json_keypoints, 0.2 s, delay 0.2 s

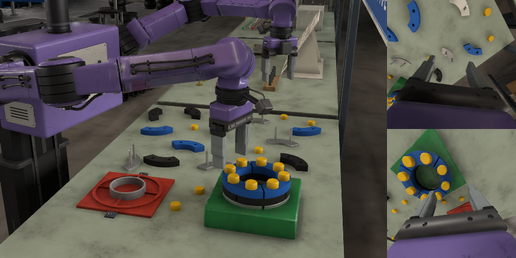R 624 -119 165, 0 0 -100, -16 -99 0, 76. L 540 414 204, 0 0 -100, 68 73 0, 76. Base. Camera 1011 -991 595, -45 82 -36, 88 48 0
{"right": {"points": [623.5, -118.8, 285.5, 631.5, -71.5, 165.5, 615.9, -166.0, 165.4]}, "left": {"points": [540.6, 414.3, 323.8, 573.2, 449.5, 203.8, 507.7, 379.3, 203.8]}, "base": [0.0, 0.0, 0.000]}

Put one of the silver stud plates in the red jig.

{"right": {"points": [623.5, -118.7, 285.3, 631.6, -71.5, 165.4, 616.0, -166.0, 165.3]}, "left": {"points": [564.4, 391.2, 275.0, 607.5, 411.7, 154.9, 521.3, 369.4, 155.1]}}
